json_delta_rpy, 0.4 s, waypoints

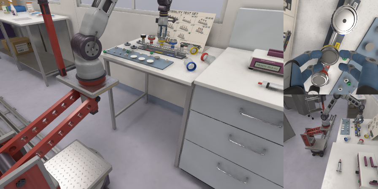R 891 -118 972, -1 0 -100, -92 -38 1, 38, tips 19 -27 131, 18 27 130, -18 27 130, -18 -27 130. Base. Camera -240 -769 1316, 67 50 -55, 60 -80 0

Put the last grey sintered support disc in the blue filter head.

{"arm": {"position": {"x": -77.1, "y": -31.2, "z": 12.1}, "rotation": {"roll": -0.1, "pitch": -0.1, "yaw": -0.1}, "grip": 0.36, "thumb": {"thumb_x": 0.0, "thumb_y": -3.8, "thumb_z": 0.0}, "index": {"index_x": 0.0, "index_y": 3.9, "index_z": 0.0}, "middle": {"middle_x": 0.0, "middle_y": 4.8, "middle_z": 0.0}, "ring": {"ring_x": 0.0, "ring_y": -3.7, "ring_z": 0.0}}, "base": {"forward": 0.1, "left": 0.5, "turn_left": 0.0}}
